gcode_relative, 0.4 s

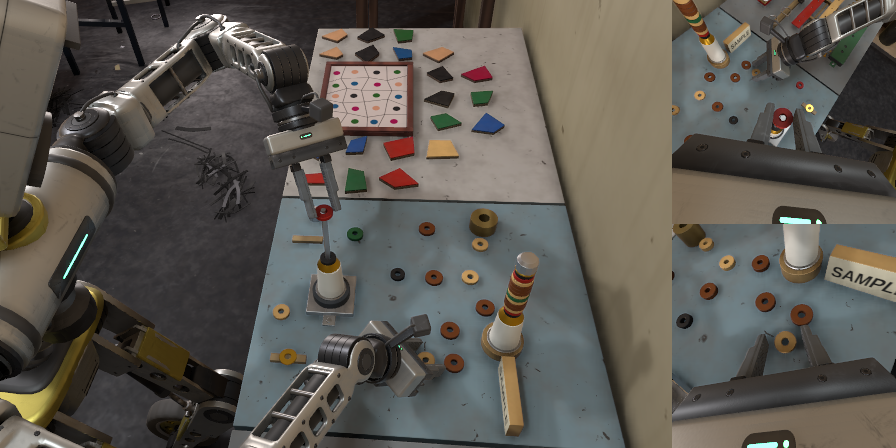R 582 44 17, 54 45 -71, 64 -76 0, 47. L 415 159 235, 30 -59 -75, -89 -46 0, 27. Base. Camera 535 -427 848, -12 66 -74, 99 11 -5

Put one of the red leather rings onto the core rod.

T2 G91 G1 X-0.1 Y0.2 Z-16.6 A-0.7 B-0.2 C0.0 S0.0
